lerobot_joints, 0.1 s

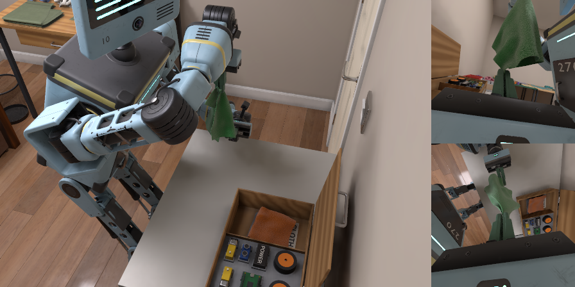R joints 140 8 -78 93 118 -103 2, 373 27 425, 0 1 -100, 100 -3 0, 3. L joints 26 24 -19 105 140 -65 -93, 386 82 196, 1 -89 45, -100 0 1, 2. Torso joints 436. Base. Camera 642 -878 1096, -22 69 -69, 96 29 -2
{"right_j1.pos": 140.5, "right_j2.pos": 8.3, "right_j3.pos": -78.2, "right_j4.pos": 92.5, "right_j5.pos": 118.3, "right_j6.pos": -102.5, "right_j7.pos": 2.4, "right_grip.pos": 3, "left_j1.pos": 26.0, "left_j2.pos": 24.3, "left_j3.pos": -19.3, "left_j4.pos": 104.8, "left_j5.pos": 139.6, "left_j6.pos": -64.7, "left_j7.pos": -92.6, "left_grip.pos": 2, "t1.pos": 436.5, "forward.pos": 0.0, "left.pos": 0.0, "turn_left.pos": 0.0}

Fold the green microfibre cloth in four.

{"right_j1.pos": 140.1, "right_j2.pos": 8.8, "right_j3.pos": -78.3, "right_j4.pos": 93.5, "right_j5.pos": 118.1, "right_j6.pos": -102.2, "right_j7.pos": 2.7, "right_grip.pos": 0, "left_j1.pos": 27.9, "left_j2.pos": 30.1, "left_j3.pos": -20.4, "left_j4.pos": 109.1, "left_j5.pos": 136.8, "left_j6.pos": -60.1, "left_j7.pos": -86.9, "left_grip.pos": 0, "t1.pos": 436.7, "forward.pos": 0.0, "left.pos": 0.0, "turn_left.pos": 0.0}
